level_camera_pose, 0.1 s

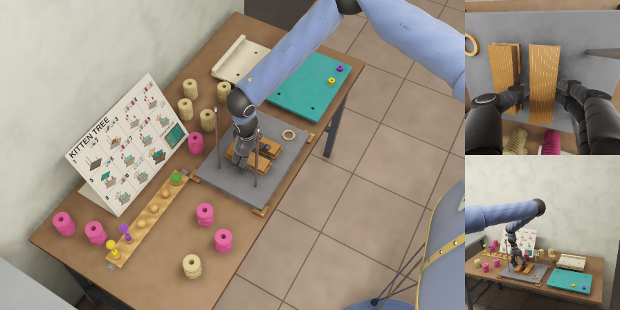R 41 1431 970, 5 98 18, -52 18 -84, 43, tips 0 -33 176, 15 32 178, -15 32 178. Base. Camera 1501, -1 83 56, 100 1 0
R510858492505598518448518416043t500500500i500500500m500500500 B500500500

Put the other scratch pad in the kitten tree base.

R511859493504599510448511415027t500521493i500482495m500482495
